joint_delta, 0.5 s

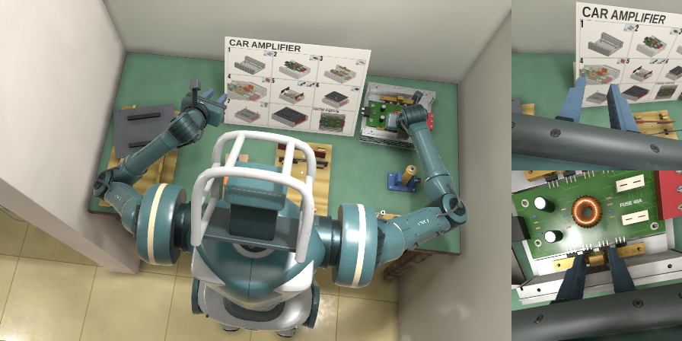R joints 40 51 -48 78 -124 70 22, 537 -394 46, 27 -2 -96, -6 -100 0, 30. L joints 29 39 -26 139 -152 88 36, 462 163 293, 78 -22 -58, -27 -96 1, 30. Torso joints 467. Base. Camera -213 -45 1539, 35 6 -93, 12 -99 -2

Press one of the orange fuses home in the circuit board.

R502532506629487567600512 B500500500
